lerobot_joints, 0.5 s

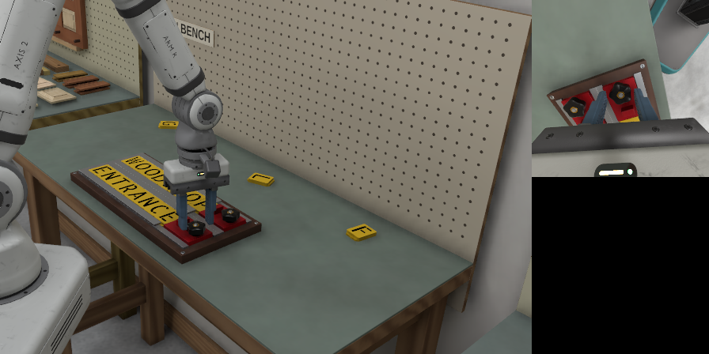R joints 50 17 135 0 28 97, 290 -279 60, 0 0 -100, -54 84 0, 42. Torso joints 499. Base. Camera -721 -470 651, 90 6 -43, 9 -99 6
{"j1.pos": 50.4, "j2.pos": 16.9, "j3.pos": 134.7, "j4.pos": -0.3, "j5.pos": 28.5, "j6.pos": 96.9, "grip.pos": 39, "t1.pos": 499.1, "forward.pos": 0.0, "left.pos": 0.0, "turn_left.pos": 0.0}

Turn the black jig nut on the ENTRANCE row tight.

{"j1.pos": 61.3, "j2.pos": 7.5, "j3.pos": 123.3, "j4.pos": -0.2, "j5.pos": 49.1, "j6.pos": 85.8, "grip.pos": 72, "t1.pos": 499.0, "forward.pos": 0.3, "left.pos": 0.0, "turn_left.pos": 0.0}
